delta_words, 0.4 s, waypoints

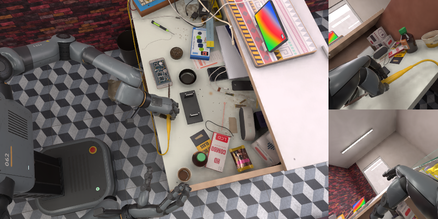R -3 719 50, 44 -8 89, 79 -43 -43, 96, tips 17 -13 122, 29 106 124, 6 107 125, -18 107 121. L 10 974 317, 26 96 -5, -96 26 4, 11, tips 16 -32 123, 25 -58 124, 6 -61 125, -14 -62 120. Camera 1033, -1 94 34, 100 1 0

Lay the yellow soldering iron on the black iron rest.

R right 0 L right 60 up 20 away 20 tipaway 5 ccw 7 tipright 8 close 11t504473489i499515494m500510496r500503499
